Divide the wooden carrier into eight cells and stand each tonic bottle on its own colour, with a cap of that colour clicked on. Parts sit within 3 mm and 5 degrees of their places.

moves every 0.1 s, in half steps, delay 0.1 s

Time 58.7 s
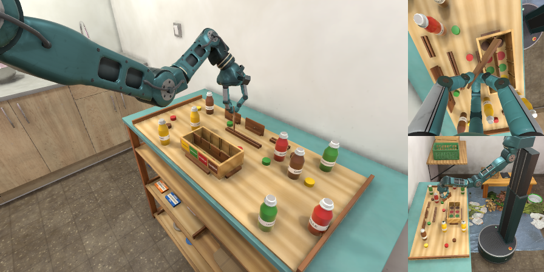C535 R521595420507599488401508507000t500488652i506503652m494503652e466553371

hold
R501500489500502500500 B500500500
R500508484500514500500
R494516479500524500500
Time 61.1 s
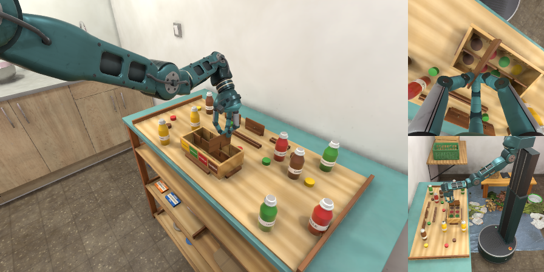C535 R514612408496599487435507576000t500488652i506503652m494503652e470549372

R498512494
R501508496
hold
R503502495
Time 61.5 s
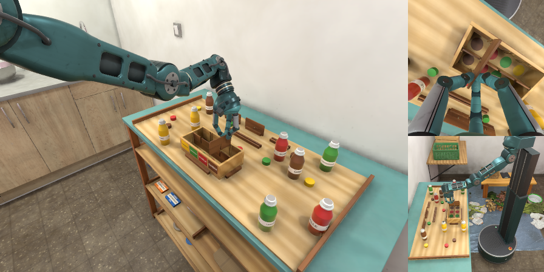C535 R514615408497599487435508576000t500488652i506503652m494503652e469549372

R503502495503500497500
R498504494505500495500
R494508493508500492500
R494510491510500489500
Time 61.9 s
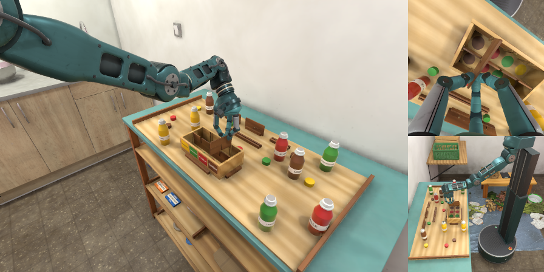C535 R515616408499599489436508576000t500488652i506503652m494503652e469551371

R493518489508500492500
R495524491505500495500
R498530492
R498534494
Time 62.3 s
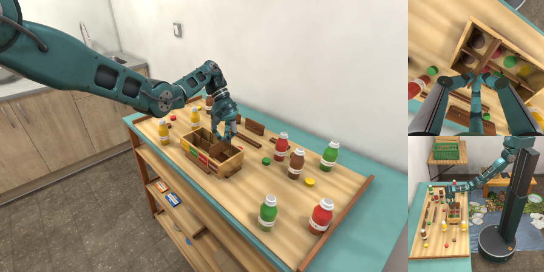C535 R513620407505600494436508577000t500488652i506503652m494503652e464559367

R498532494
R498530494
R498526494
R498518494
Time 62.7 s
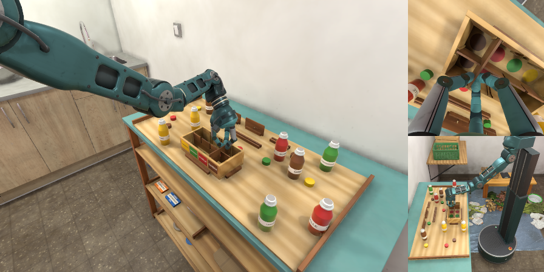C535 R513627407505600494436508576000t500488652i506503652m494503652e465558367

hold
hold
hold
Rt500512494i486492491m513492491
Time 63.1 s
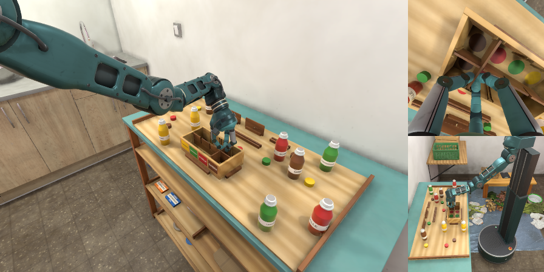C535 R513629407505600494436508577000t500488652i506503652m495503652e465557368

R500498494t500504498i495497497m505497497
Rt500499500i501500500m499500500
Rt500499500m499501500
R498496494t500499500i501501500m498501500
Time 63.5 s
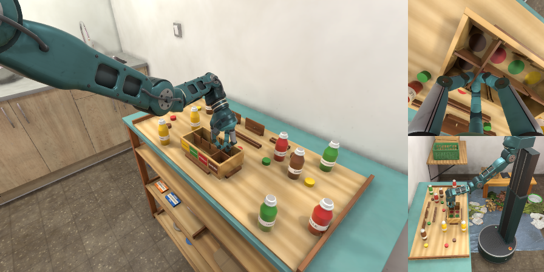C535 R513629407505600494436508576003t500487653i507504653m494504652e465557368

R498492494t500498500i502501500m498501500
R500486494t500495499i506503499m494504499
R501480496500498500500t500492499i510506499m491505500
R501478498500488500500t500495500i508505500
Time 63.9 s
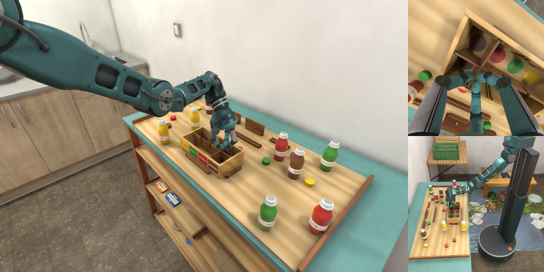C535 R514626407505600494436508576011t500482653i510506652m490506651e465558367

R502480501499474498500t500499500
R505482505499462496500
R506486509497454497500
R507490511497452497500
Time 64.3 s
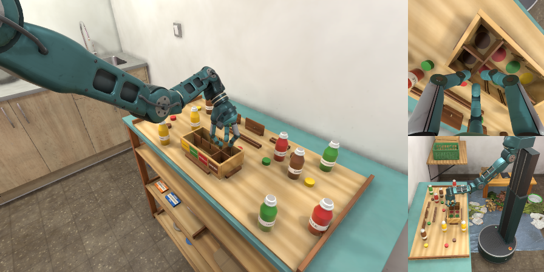C535 R514622409507600495424509564023t500479652i517510652m484510652e462562365

R509494510499452496500
R511496510499454496500
R511494511501458496500
R516494523500474494500
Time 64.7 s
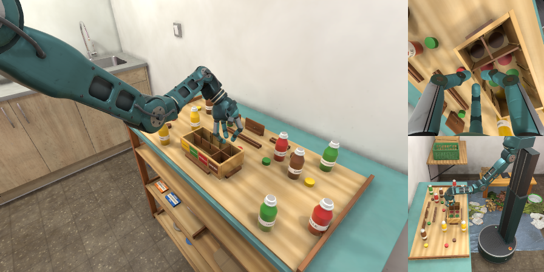C535 R517620412512599496405513529023t500480652i517510652m483510652e459567360

R524494535499488490500
R521494532499484490500
R513496519500476494500
R506498507501482498500
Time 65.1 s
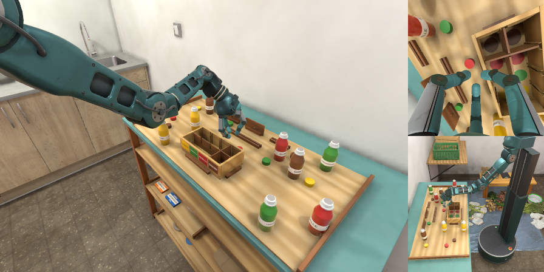C535 R521619419518598497403518516023t500480652i517510652m483510652e460564364

hold
hold
hold
R501500496 B501500500
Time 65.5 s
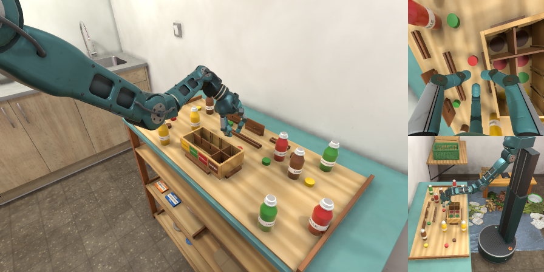C535 R521619420519598499402519509023t500480652i517510652m483510652e460565363

B509500500
B523500499
B538500498
R506508509498500501500 B548500499
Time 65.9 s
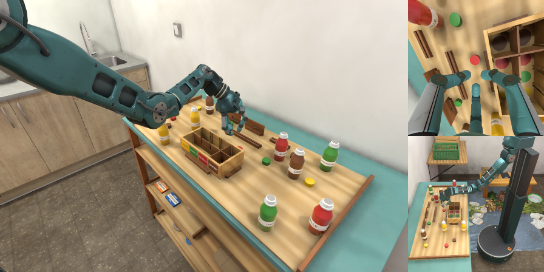C535 R525618423520598500402520509023t500480652i517510652m483510652e465564371

B552500499
B549500498
B540500498
B525500498
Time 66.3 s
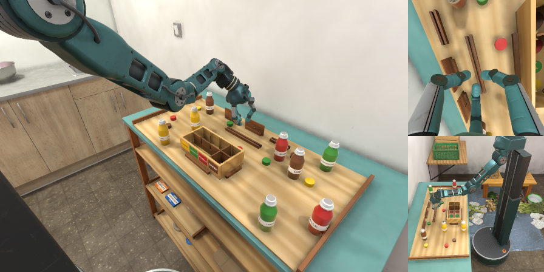C535 R535619443520598498402520509023t500480652i517510652m483510652e474563386

hold
hold
hold
hold
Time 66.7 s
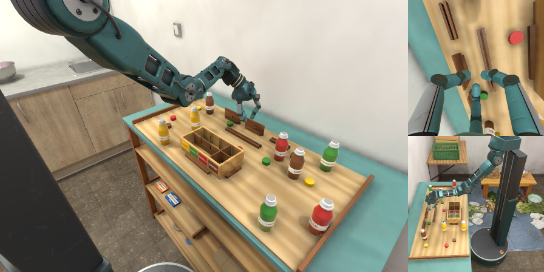C535 R540619446519598499402519510023t500480652i517510652m483510652e478563391

hold
hold
hold
hold
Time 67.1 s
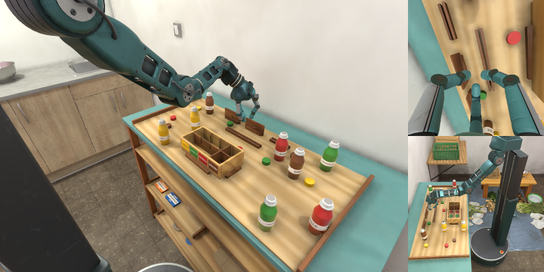C535 R539619446520598499402520510023t500480652i517510652m483510652e478564391

hold
hold
R507506511500482500500
R514512523500464500500
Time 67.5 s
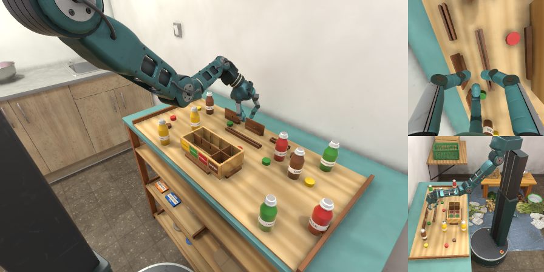C535 R539618446520598499402520510023t500480652i517510652m483510652e478564391

R520516530500450500500
R521516534500440500500
R520516536500434500500
R520518536500436500500
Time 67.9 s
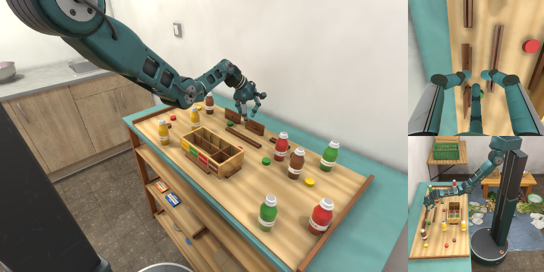C535 R542621453519598505405520475023t500480652i517510652m483510652e480564389

R519522532500446500500
R517520524500460500500
R509514512502478499500
hold
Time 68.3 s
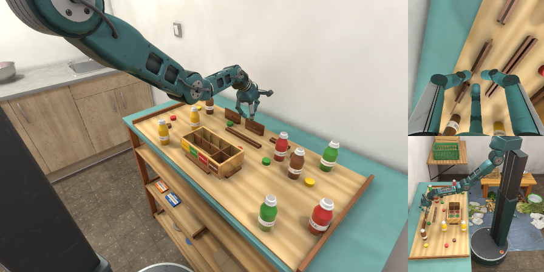C535 R546625460516598511424519438023t500480652i517510652m483510652e485560390

hold
hold
hold
hold
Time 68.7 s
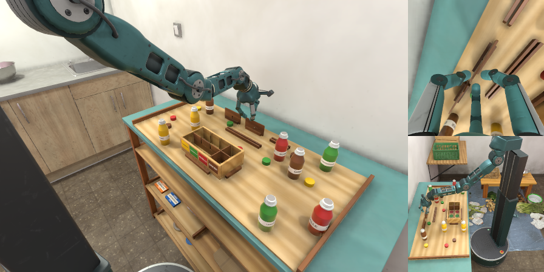C535 R546625460516598512424520438023t500480652i517510652m483510652e485560390

R504504501
R505506503
hold
hold
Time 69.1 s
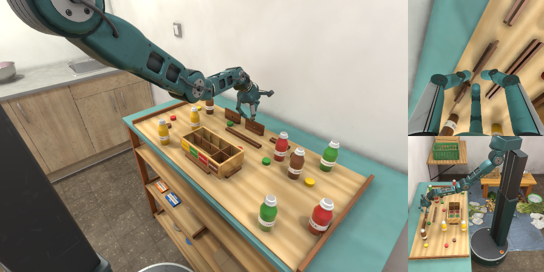C535 R546626460516598512424520438023t500480652i517510652m483510652e486559390

hold
R502516499501500502500t500504500i497498500m503498500
R504528499t500505500i496498500m504498500
R503526497t500505500i496497500
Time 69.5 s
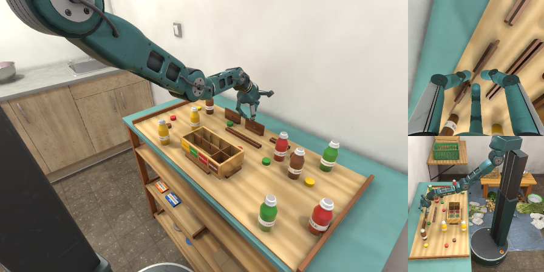C535 R546627460515598512424520438022t500481652i517510652m484509652e486559391

R501518498501498502500t500505500i496497500m504498500
R502510499t500505500i496497500m504498500
R504504499500500500500t500505500i495497500m504498500
Rt500501500i495497500m504498500
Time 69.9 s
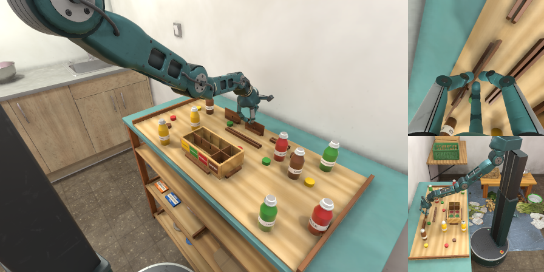C535 R546630460514598513425519437011t500487653i512507653m488507652e488556392

R502502499i495497500m505497500
Rt500500499i494497499
Ri495497499m505497500
Rt500505498i495497497m504498498
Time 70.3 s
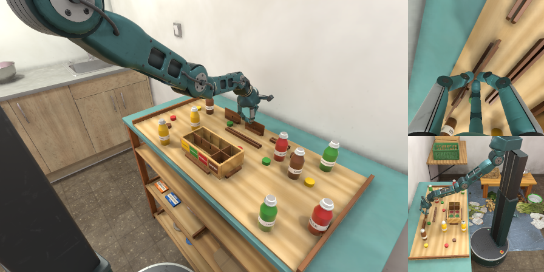C535 R546630460514598512424519437006t500486653i508505654m492505653e488556392

Rt500511495i488493492m511494493
R502500499t500517492i482489487m517490487
R502496499t500517491i480489486m518490486
R504486499t500517491m518490487
